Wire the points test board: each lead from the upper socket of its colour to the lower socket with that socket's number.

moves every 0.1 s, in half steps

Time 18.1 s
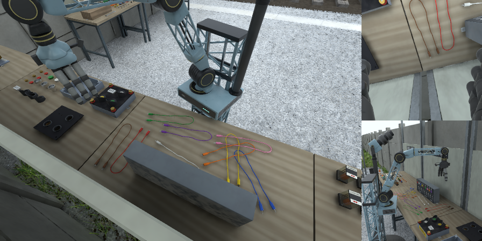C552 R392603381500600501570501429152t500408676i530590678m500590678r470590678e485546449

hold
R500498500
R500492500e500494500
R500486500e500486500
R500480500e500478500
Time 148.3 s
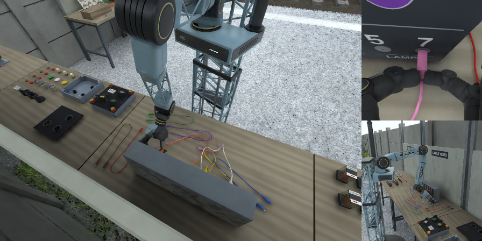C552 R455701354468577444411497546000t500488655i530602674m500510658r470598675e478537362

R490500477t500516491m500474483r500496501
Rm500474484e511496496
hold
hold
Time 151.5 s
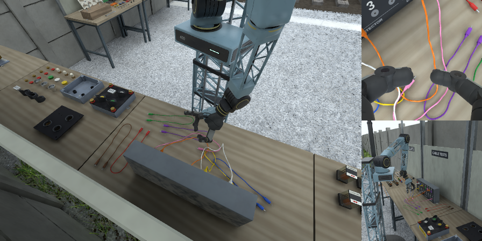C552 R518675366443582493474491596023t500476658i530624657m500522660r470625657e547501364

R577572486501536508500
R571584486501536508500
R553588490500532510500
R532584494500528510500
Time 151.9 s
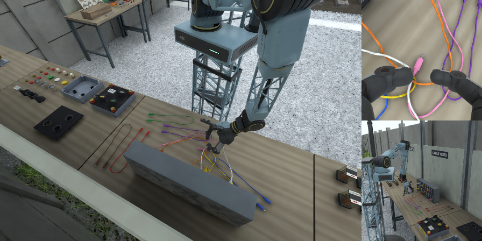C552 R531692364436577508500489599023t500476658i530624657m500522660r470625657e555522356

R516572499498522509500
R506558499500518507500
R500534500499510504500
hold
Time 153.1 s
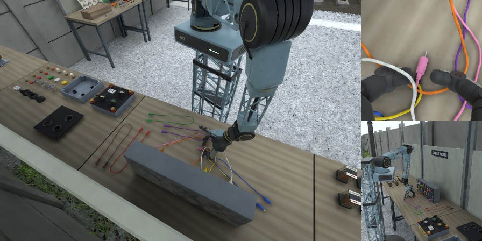C552 R526706363441580511508492599023t500476658i530624657m500522660r470625657e550536352

R487520500
R494518501
R497514500t500503500m500498500
R500512500t500506500m500495500
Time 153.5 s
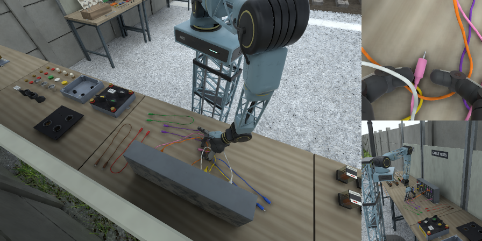C552 R525710363442580511507492599022t500477658i530624657m500522660r470625657e550540351

R500510500m500495500
R500508503m500495499
Rt500498500m500495499
Rm500495500
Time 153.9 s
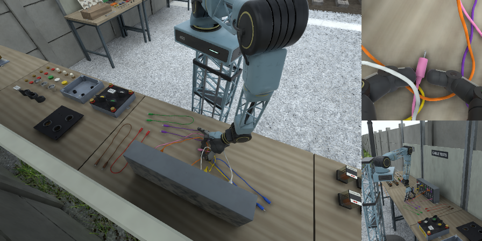C552 R525710363442581511507492599013t500479657i530624657m500516660r470627655e550540351

Rm500495500
Rm500495500
Rt500499501m500495500
Rm500495500
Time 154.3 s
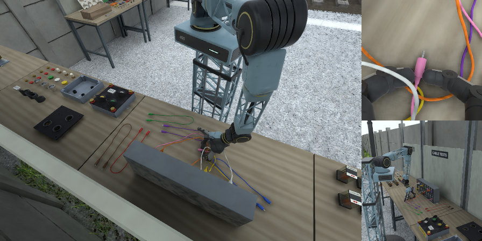C552 R525711363442581511508492599009t500478657i530624657m500511660r470626655e549540351

R502504501t500503500m500496498r500498502
R502496501t500510497i500495505m500487492r500494505
R504486501t500516493i500493506m500478485r500493506
R507476500t500517492i500493506m500477484r500493506
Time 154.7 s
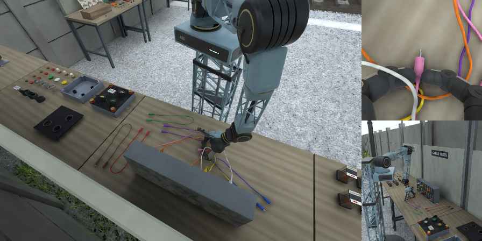C552 R525709363442581511507492599006t500480658i530620661m500509660r470621660e549539351

R511468499t500518491i500492506m500475483r500492506e510468507
R513460500t500518490i500492506m500474482r500492506
R512454501i500492506r500492506
R507468500t500518489i500492505m500472480r500492505
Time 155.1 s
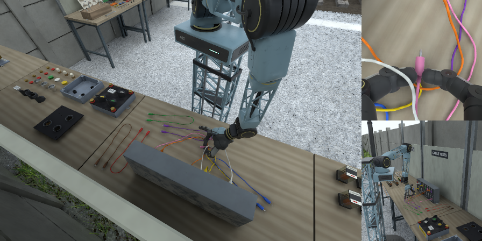C552 R528700363442581510507492599006t500481658i530611668m500510661r470612667e550531353

Ri500492505r500492505
Ri500493504r500492505
R500500500i500492504r500492505
Rr500492505
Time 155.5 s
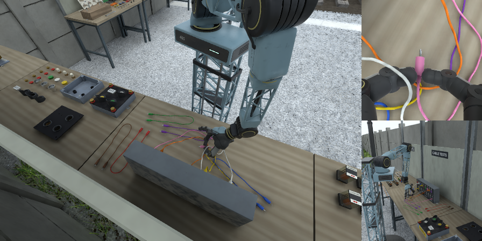C552 R528700363442580511507492599005t500481659i530602673m500510662r470603673e550530353

Ri500494503r500493503
Ri500494503r500496502
hold
R498488499503496500500r500497501
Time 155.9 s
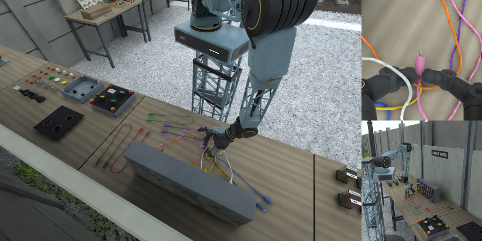C552 R528699363442580511507492599005t500481659i530596676m500510662r470598675e550530353

R497466498506488499500
R492440494510480497500
R489420489513472500500
R481414485516470502500
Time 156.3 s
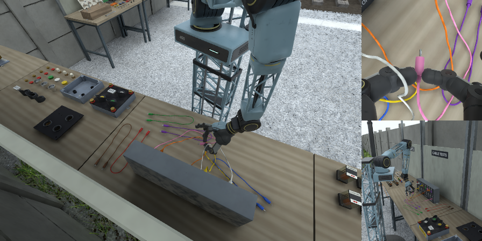C552 R526686361441580507490484598005t500481659i530595676m500510662r470594676e547519356

R474418485516468502500e482426527
R468428486516468502500e485434526
R466440489516468505500
R463454489515468507500
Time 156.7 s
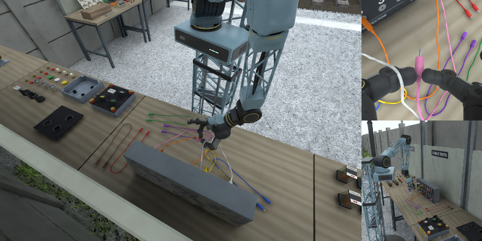C552 R519671358438578502468472590005t500481659i530595676m500510662r470594676e543505361

R461464488514468508500
R459474491514468508500
R457484490513468510500
R456494492511468511500
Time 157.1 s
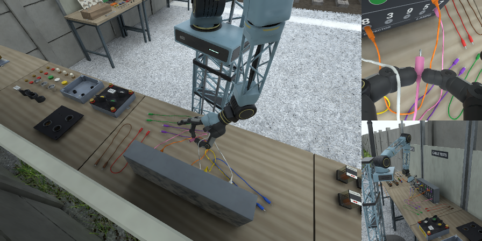C552 R510667355433574495450460577005t500481659i530595676m500510662r470594676e542500363

R456502492511468511500
R456508489510466513500
R454512488510466513500
R454516485507468513500
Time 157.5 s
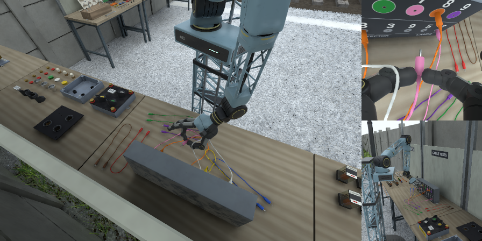C552 R501668352429569484437449559005t500481659i530595676m500510662r470594676e544504362

R455520483507468513500
R457518480506468515500
R463516476505472514500
R469514474501476511500
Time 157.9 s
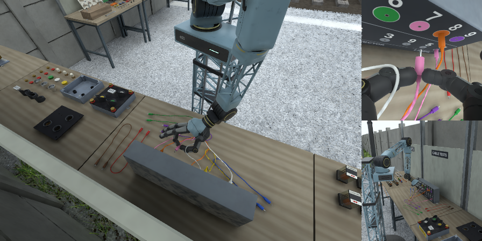C552 R492672347428563472432440542005t500481659i530595676m500510662r470594676e545512358

R475510473501480508500
R483506477501486506500
R491502488
R498500499499498502500
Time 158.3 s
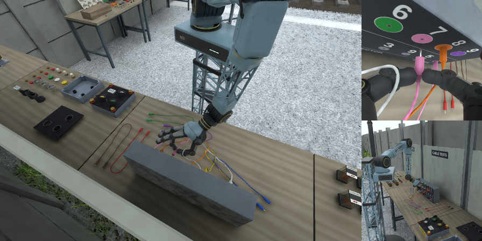C552 R489673343428561467431437535005t500481659i530595676m500510662r470594676e545516357

hold
R500500500
hold
R498500499
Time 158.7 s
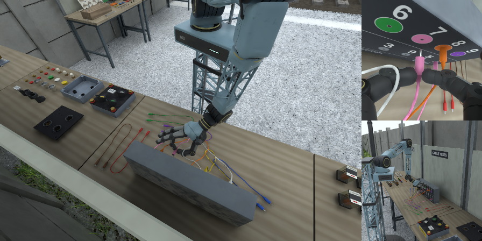C552 R489673343428560466431437535005t500481659i530595676m500510662r470594676e545516357

R495500496
R493500492
R492500491500498500500
R493498490
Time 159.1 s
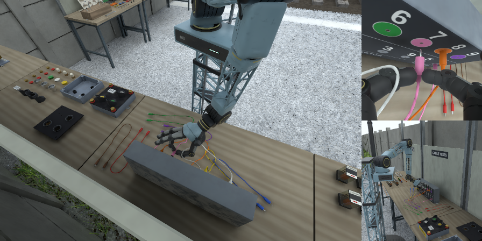C552 R488673342428560466431437535005t500481659i530595676m500510662r470594676e545516356

R494498491
R494498491
R496500492
R495500494
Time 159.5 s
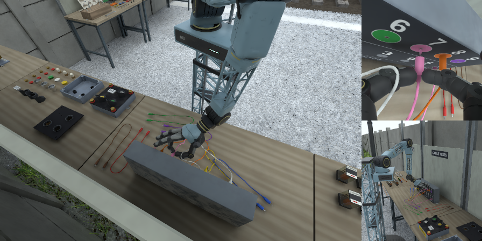C552 R487673340428560466431437535005t500481659i530595676m500510662r470594676e544516356

R495500494
R495500494
R496500495
hold
hold
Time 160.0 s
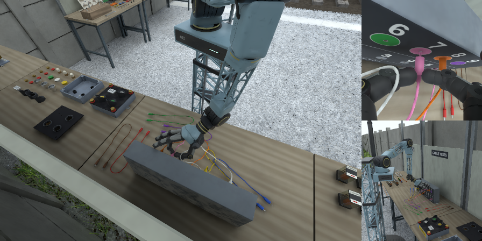C552 R486673339428560466431437535005t500481659i530595676m500510662r470594676e543516356

R498498493
R497498490t500520488m500470478
R496498489m500470477
R496498492
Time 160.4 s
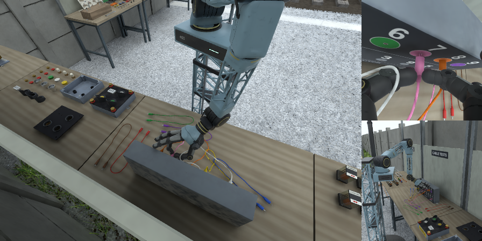C552 R486673338428560466431437535005t500481659i530595676m500510662r470594676e543516356

R496498492t500515491i500507496m500478484r500508496
Rt500507496i500517491m500494493r500520489
Rt500500499i500528482m500506498r500520489
Rt500499499m500507498r500520486
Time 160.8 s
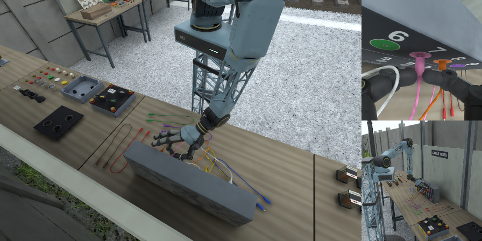C552 R486673337428560466430437535006t500482658i530610668m500511660r470610668e543516357

Ri500512491m500508500r500515489
Ri500506495m500504501
hold
hold
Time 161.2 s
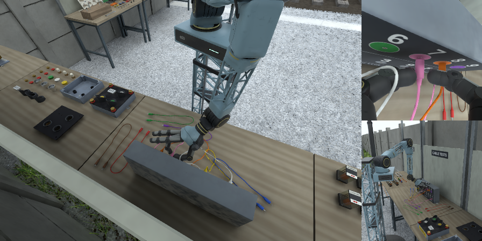C552 R485673337428560466431437535014t500481658i530623658m500518660r470624657e543516356

R502502504
R502504507
R503506510500502500500
R503508512t500502500m500498500
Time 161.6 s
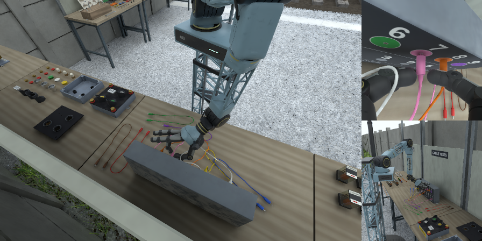C552 R486674338428560466431437535014t500481658i530623658m500518660r470625657e543517356

R500510513499502502500t500506500m500495500
R499510512m500495500
Rm500495500
Rt500504500m500495500
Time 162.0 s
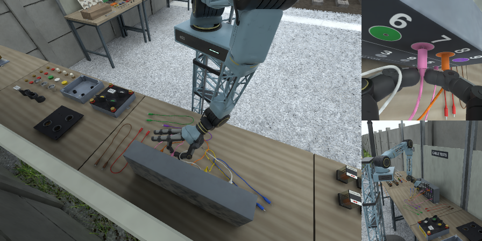C552 R486675340427560466431437536004t500485658i530623658m500513661r470625657e543519355

Rt500499500m500499499
Rt500505497i500499500m500490494r500497503
Rt500511493i500496503m500481488r500493506
Rt500516490i500492506m500475483
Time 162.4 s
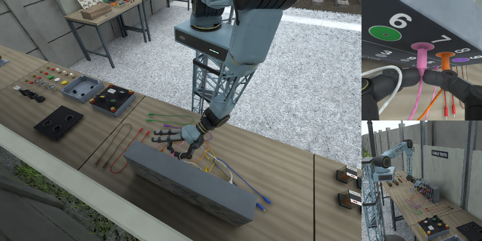C552 R486675340427560466431437536001t500486658i530618663m500510659r470621661e543519355

Ri500493506r500492506
R498498499t500514491i500495504m500479486r500492506
R495500496t500516490i500497502m500477485r500492506
R492502494t500518489i500497502m500475483r500492505
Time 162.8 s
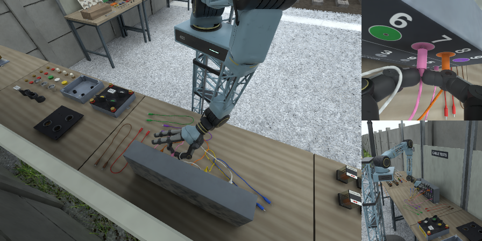C552 R486676340427560466431437536000t500486657i530610669m500509659r470612667e543519355

R490502490m500475482r500492505
R488500486i500498501r500492505
R488500483i500498501r500492505e500500500
R488502483i500497502r500493504
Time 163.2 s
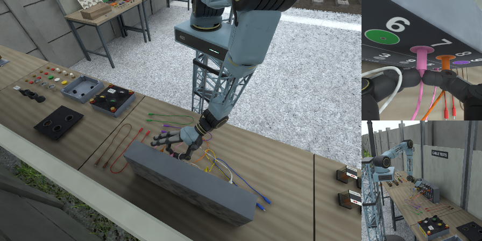C552 R484676339427560466431437536000t500487656i530607671m500509658r470602673e543520355

R489500481t500516490i500496502m500475484r500496502
R489500479
R489500479i500498501r500498501
R489500479i500497502r500498501
Ri500496502
